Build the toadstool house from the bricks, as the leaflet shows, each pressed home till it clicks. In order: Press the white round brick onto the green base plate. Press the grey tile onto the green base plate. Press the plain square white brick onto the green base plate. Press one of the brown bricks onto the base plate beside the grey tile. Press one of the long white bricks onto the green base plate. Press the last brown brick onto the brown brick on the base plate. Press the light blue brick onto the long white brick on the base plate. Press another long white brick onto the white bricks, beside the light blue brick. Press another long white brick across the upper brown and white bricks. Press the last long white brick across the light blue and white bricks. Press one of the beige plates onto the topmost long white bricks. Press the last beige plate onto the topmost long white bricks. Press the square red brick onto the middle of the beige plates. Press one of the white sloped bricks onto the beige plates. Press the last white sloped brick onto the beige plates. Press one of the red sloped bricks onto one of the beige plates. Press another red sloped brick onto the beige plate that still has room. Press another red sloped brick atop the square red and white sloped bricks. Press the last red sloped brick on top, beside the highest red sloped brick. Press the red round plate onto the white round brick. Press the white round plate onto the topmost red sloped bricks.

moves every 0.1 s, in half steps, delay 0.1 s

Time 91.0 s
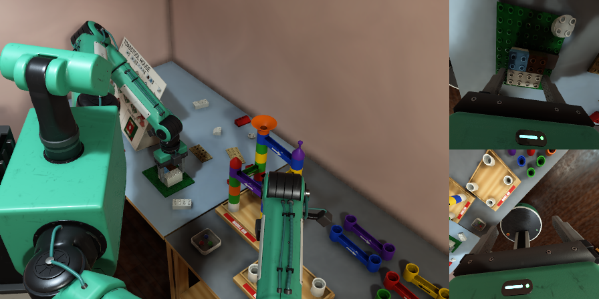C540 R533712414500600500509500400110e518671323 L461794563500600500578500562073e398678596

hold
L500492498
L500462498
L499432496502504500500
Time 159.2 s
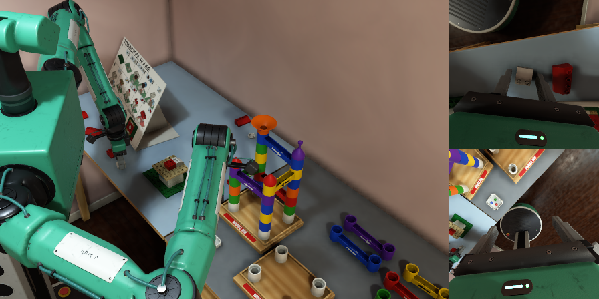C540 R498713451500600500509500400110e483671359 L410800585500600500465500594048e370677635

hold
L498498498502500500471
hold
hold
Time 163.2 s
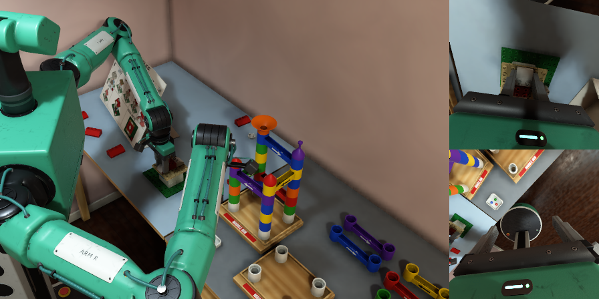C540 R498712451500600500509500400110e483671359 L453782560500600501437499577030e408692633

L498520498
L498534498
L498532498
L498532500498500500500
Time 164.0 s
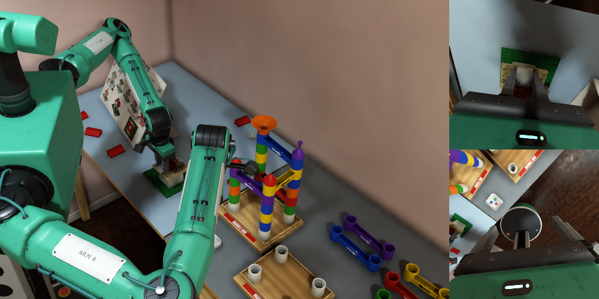C540 R498713450500600500509500400110e483671360 L453783560501600501437500577030e408693633

L498498498
L498498498498500500512
hold
L496498499500500500500
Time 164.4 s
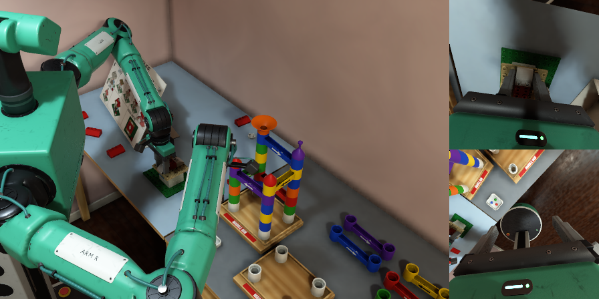C540 R498712451500600500509500400110e483671359 L453783560500600500437500577042e408693633

hold
L500492498
L500462498
L496436501500498500500
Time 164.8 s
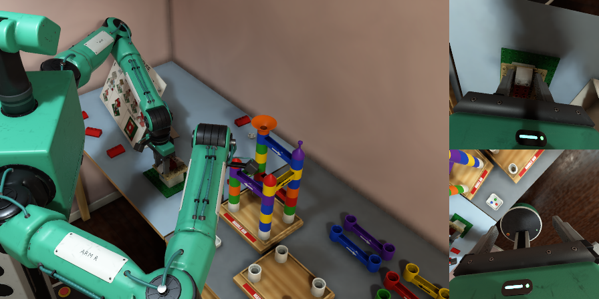C540 R498712451500600500509500400110e483671359 L453781560500600500437500577042e408692633

L483446516500486500500
L467472536500474500537
L449498556500468500500
L438512571500466500500
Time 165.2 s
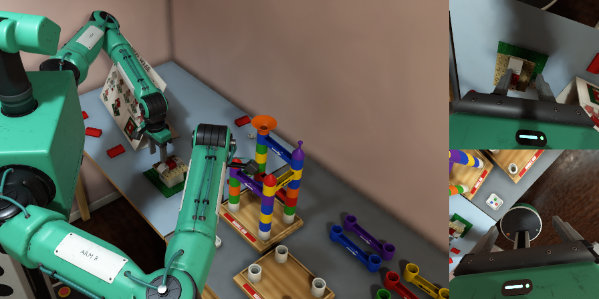C540 R498712450500600500509500400110e483671359 L448772566500600500427500568059e398687635

L431518578500466500500
L427522579500466500500
L427524577502466500500e396462484
L426522575502468500500e403466476
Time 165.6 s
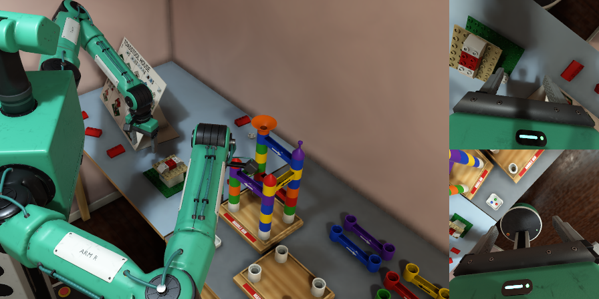C540 R498712451500600500509500400110e483671359 L435776581500600500414500550079e373678635

L426520574500468500500
L422520572500466500500
L419516571500466500500
L419512569500468500500e433464464
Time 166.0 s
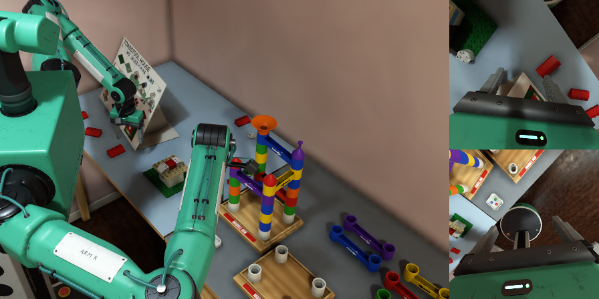C540 R498712451500600500509500400110e483671359 L417782600500600500403501524079e352669629

L416510565500468502500e435468463
L414508566500466502500e440468462
L414504564502466500500e446468461
L414502564502468500500e451468462
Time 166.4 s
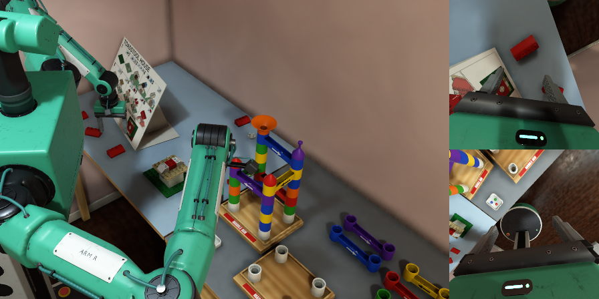C540 R498712451500600500509500400110e483671359 L401784613500600499400500502079e338661621

L414502566500468500500e462472467
L415502568500466500500e471480471
L417502571500466500500e474486475
L420502573500468500500e475498479
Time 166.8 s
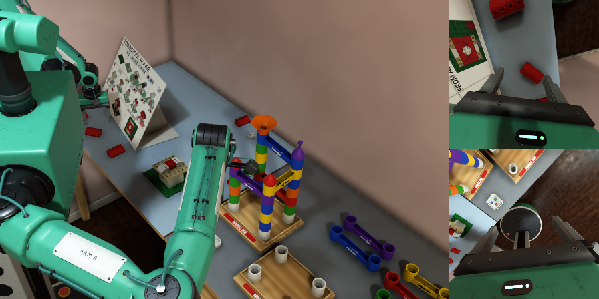C540 R498712451500600500509500400110e483671359 L380785630500600500404500473079e329655613

L423506576500468502500e478508484
L426508575500466502500e481518490
L430512573502466500500
L438514565502468500500
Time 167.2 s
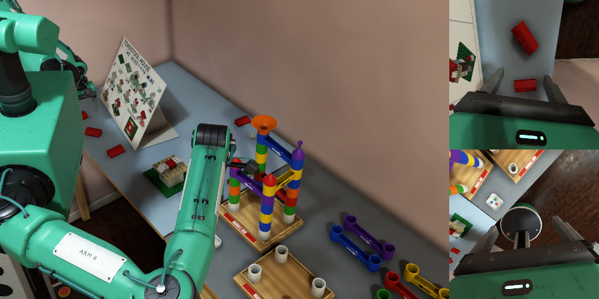C540 R498712451500600500509500400110e483671359 L363786646500600499413500450079e323656609

L453520549500468500500
L470522533500470500500
L485514516502480502500
hold
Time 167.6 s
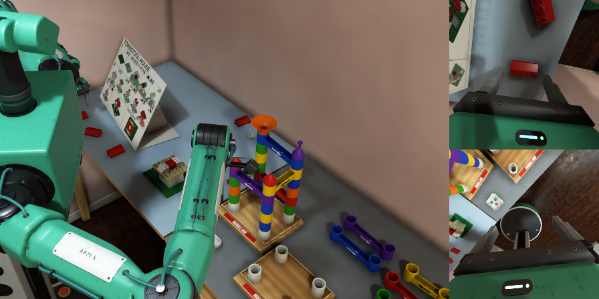C540 R498712451500600500509500400110e483671359 L355791656501600499426500433079e321663609

hold
hold
hold
L499510496
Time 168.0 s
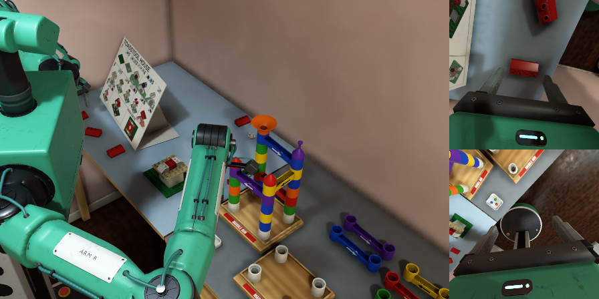C540 R498712451500600500509500400110e483671359 L354791656500600500428500431079e322663610

L501524496
L502534498
L500538498
L498526498
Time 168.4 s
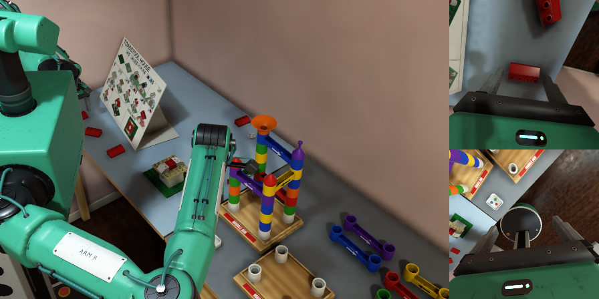C540 R498712451500600500509500400110e483671359 L355797656500600500428500431079e323666612

L500510498
hold
hold
L498500498500500500473
L498500498
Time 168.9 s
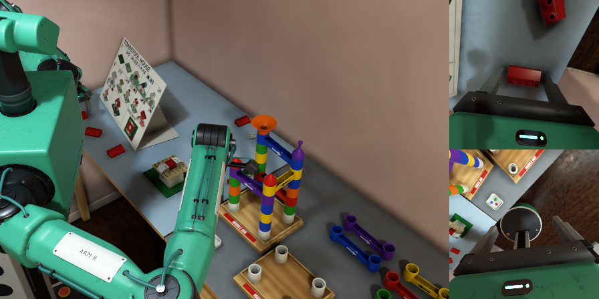C540 R498712451500600500509500400110e483671359 L355800656500600500428500431079e325668613

L500498498
hold
L500492498
L498464498
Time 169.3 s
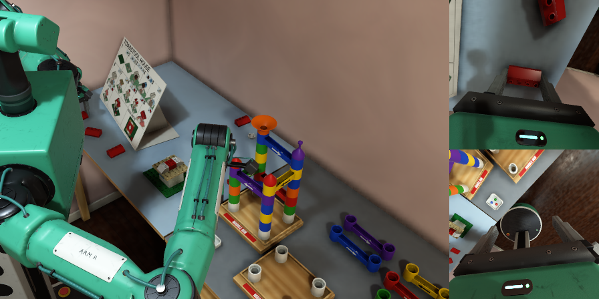C540 R498712451500600500509500400110e483671359 L355800656500600500428500431062e325668613

L501436496
L516434478
L534448460500502498500
L553462443
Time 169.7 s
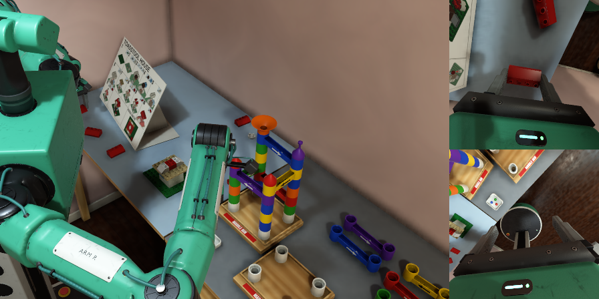C540 R498712451500600500509500400110e483671359 L355791655500600501428500431062e323660610

L565472431498502500500e519462504
L572476425e523472509
L572478425e523480511
L572480427500502500500e521488514
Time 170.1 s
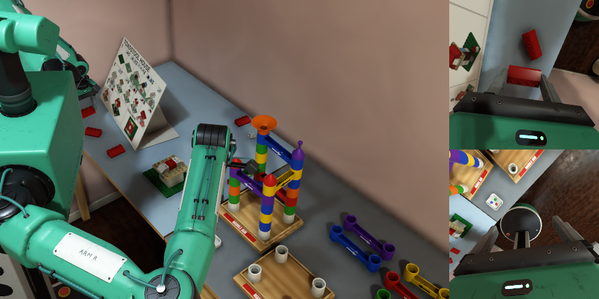C540 R498712451500600500509500400110e483671360 L370783641500600500427500432062e326652610

L574482426e518500515
L579482430e523510520
L579482432500502498500e519516520
L579484432e524524525
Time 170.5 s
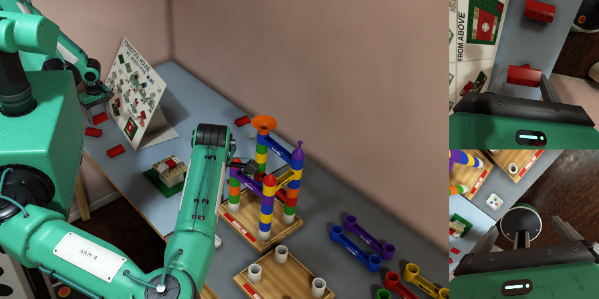C540 R498712451500600500509500400110e483671359 L387779625499600500426500433062e331651613

L580484433e534532532
L582484435e541540536
L582484437500502500500
L582484435
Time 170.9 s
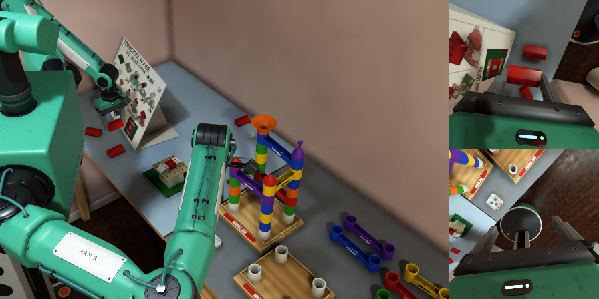C540 R498712451500600500509500400110e483671360 L405776611500600500426500433062e337658620

L582486435
L582488435500502500500
L580490433
L579490430
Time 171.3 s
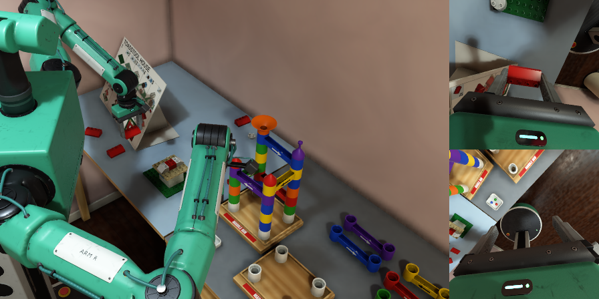C540 R498712451500600500509500400110e483671360 L423773597500600500425500434062e353667629

L579490430500502498500
L576492428
L576496426
L576498426500502500500
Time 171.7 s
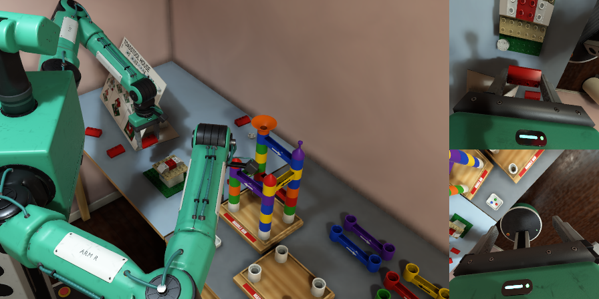C540 R498712451500600500509500400110e483671359 L441772582500600500424500435062e375678635

L574500425
L566502428e620536488
L560506436500502498500e608530480
L544512449
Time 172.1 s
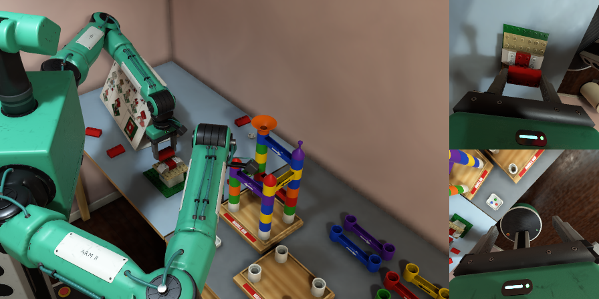C540 R498712451500600500509500400110e483671359 L457772566500600500424500436062e401689635

L527518465
L513510483
L503502493
hold
